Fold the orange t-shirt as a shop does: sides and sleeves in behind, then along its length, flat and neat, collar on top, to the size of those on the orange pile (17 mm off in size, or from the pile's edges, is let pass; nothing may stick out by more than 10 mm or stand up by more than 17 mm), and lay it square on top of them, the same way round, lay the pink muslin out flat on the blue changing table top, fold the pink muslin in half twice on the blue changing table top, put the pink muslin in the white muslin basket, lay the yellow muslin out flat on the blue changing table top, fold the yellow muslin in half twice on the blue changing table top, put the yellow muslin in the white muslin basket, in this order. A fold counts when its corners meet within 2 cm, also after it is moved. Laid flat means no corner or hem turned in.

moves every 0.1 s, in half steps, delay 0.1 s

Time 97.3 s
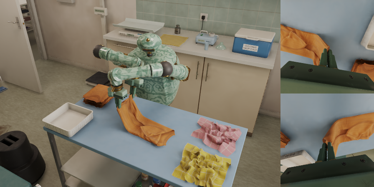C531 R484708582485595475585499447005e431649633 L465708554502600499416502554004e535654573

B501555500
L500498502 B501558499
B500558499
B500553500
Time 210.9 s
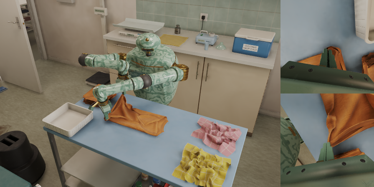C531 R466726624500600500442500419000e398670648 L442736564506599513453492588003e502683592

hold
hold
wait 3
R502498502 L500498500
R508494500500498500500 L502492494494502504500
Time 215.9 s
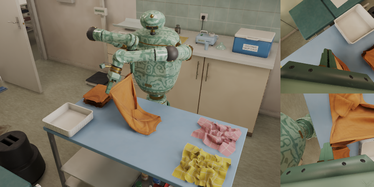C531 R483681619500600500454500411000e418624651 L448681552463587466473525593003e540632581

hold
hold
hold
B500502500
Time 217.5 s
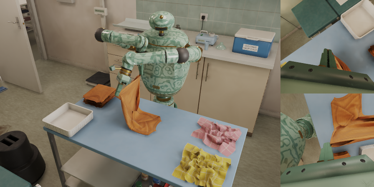C531 R498681612499600500454500411000e433624644 L463681545463587466473525593003e555632574

L500498502
hold
R502498500
hold
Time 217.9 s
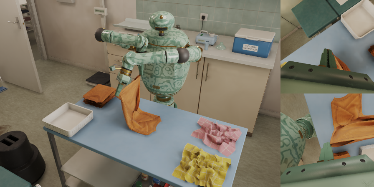C531 R497681612500600500454500411000e433624644 L463681545463587466473525593003e555632574

R500500502
hold
hold
hold
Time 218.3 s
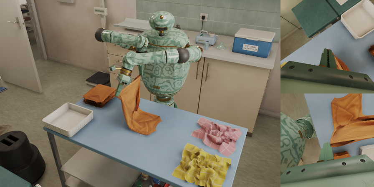C531 R497682612499600500454500411000e433624644 L463681545463587466473525593003e555632574

hold
hold
hold
hold
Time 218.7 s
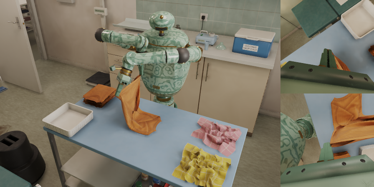C531 R497682612499600500454500411000e433624644 L463681545463587466473525593003e555632574

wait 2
R506488498498500498500 L506488498498500500500
R512476494496500496500 L512476496496500500500
R516468492496500494500 L518468494496500500500
R518466490494500492500 L520466492496498500500
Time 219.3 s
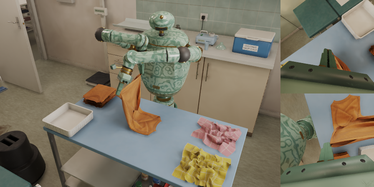C531 R499678611502600498454500411000e433623644 L465677544463586465473526593003e557630574

R520464488494500492500 L520464490494498502500
R522462488494500492500 L522462490494500502500
R524460488492500490500 L526460488494500500500
R526458486492500490500 L528456488494498500500
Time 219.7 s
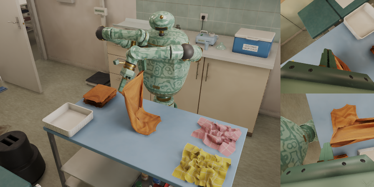C531 R503671608507600494454499411000e434621644 L469671542463584462472529591003e561627574

R528456486492500490500 L528454488492498500500
R532454484492500490500 L532454486492498500500
R534454482490500488500 L534454484492498500500
R534454482490500488500 L536454482492500500500
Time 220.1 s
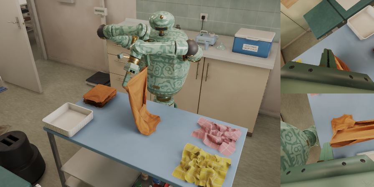C531 R509661605515598489454497411000e437619644 L476661539463582456471534589003e566622574

R534454482490500488500 L536454482492500500500
R538454480490500488500 L538456482492498502500
R540456478490500486500 L542454480492498500500
R542456478490500486500 L542456480492498498500
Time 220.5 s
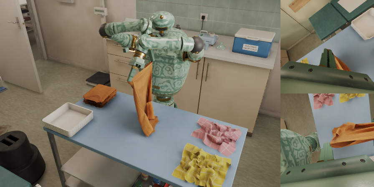C531 R517652600524595481453494412000e441617643 L483652535463579451470539587003e573617575

R542458480490500486500 L542456480492498498500
R542458480490500486500 L542458480492498500500
R542460478490500486500 L544460480492498498500
R544462478490500488500 L544462478492498498500
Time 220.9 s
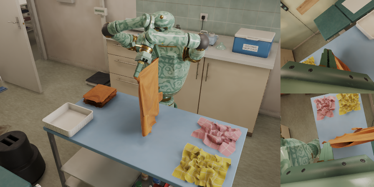C531 R526643596533591475453493412000e445615641 L492643530464577447469544584003e581614576

R542464480490500488500 L542464478494498498500
R542464480490500488500 L542464480494498498500
R542468480490500488500 L542466480494498498500
R540470480490500488500 L540470482494498500500
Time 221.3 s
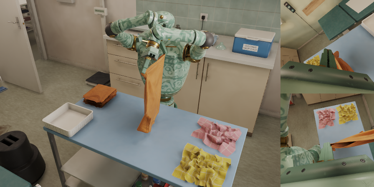C531 R535636591541586469452491413000e451614638 L501635526466575443469548582003e587611577

R538472482490500488500 L538474482494498500500
R536476484492500490500 L536474482494498498500
R534478486494500492500 L534476484494498498500
R532480486494500492500 L530480486
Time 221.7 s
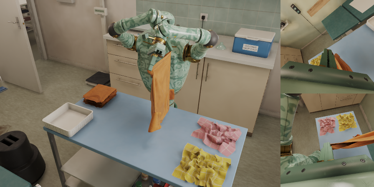C531 R544630586548580464452490413000e458614636 L510629521467572439468552579003e593610579

R528482486494500492500 L528482488496498500500
R524486490494500494500 L524484490496498500500
R514490494496500496500 L514492494
hold
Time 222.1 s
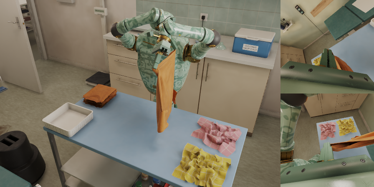C531 R549627584551577461451489413000e461614635 L515627519468571437467554578003e596610579

hold
hold
L500498502
hold
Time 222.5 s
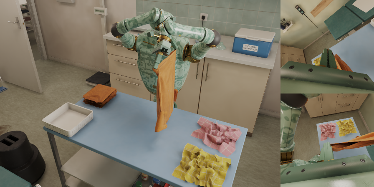C531 R549627584551577461451489414000e461614635 L515627519468571437467554578003e597610579

L500496504
hold
hold
hold
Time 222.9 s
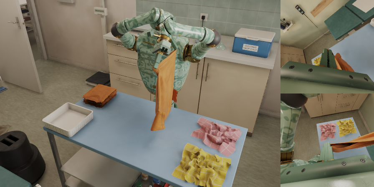C531 R549627584551577461451489414000e461614635 L515626519468571437467554578003e596610579

hold
hold
hold
hold
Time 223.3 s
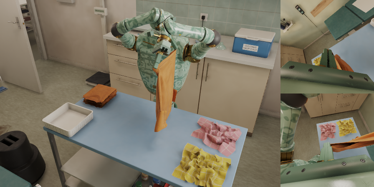C531 R549627584551577461451489414000e461614635 L515626519468571437467554578003e596610579

hold
hold
hold
hold
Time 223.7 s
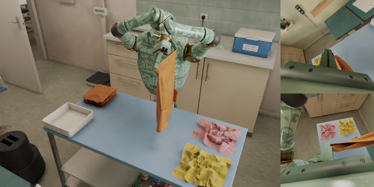C531 R549627584551577461451489414000e461614635 L515626519468571437467554578003e596610579

hold
hold
hold
hold
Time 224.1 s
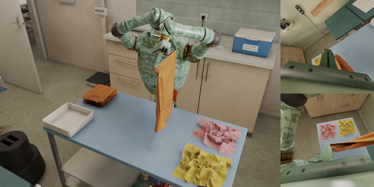C531 R549627584551577461451489414000e461614635 L515626519468571437467554578003e596610579

hold
hold
hold
hold
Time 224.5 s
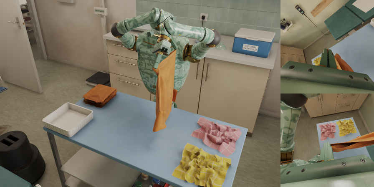C531 R549627584551577461451489414000e461614635 L515626519468571437467554578003e596610579

hold
hold
hold
hold
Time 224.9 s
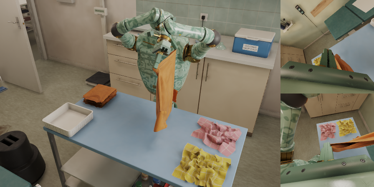C531 R549627584551577461451489414000e461614635 L515626519468571437467554578003e596610579

hold
hold
hold
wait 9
R514502494498500498500 L514502494
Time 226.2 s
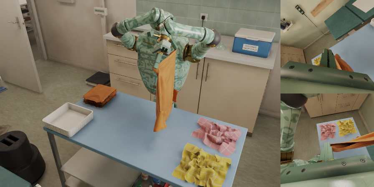C531 R549627584551577461451489414000e461614635 L515626519468571437467554578003e596610579

R528506486496502498500 L528506484500500498500
R542510478492502496500 L542510476500500496500
R550510474492502496500 L548510472500498494500
R552510472490502496500 L552512470
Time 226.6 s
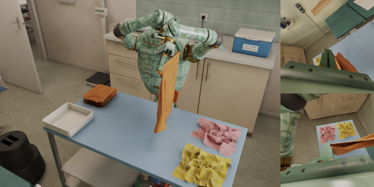C531 R555628580552574458450487414000e465615633 L522628515469572437468555578003e600611579

R554510472490502496500 L554512468502498496500
R554512472490502494500 L554512468502500494500
R550510472492502494500 L550510470500500494500
R542508476492500496500 L542510476500498496500
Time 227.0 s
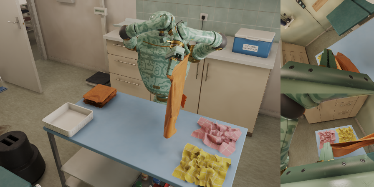C531 R567631574554570453448483416000e474617630 L533631508472573438470555578003e605614578

R532508484494500498500 L532508482
R510514496 L510512496502500498500
R488518508500502502500 L488518508502500500500
R474522514504500504500 L472524514502500502500
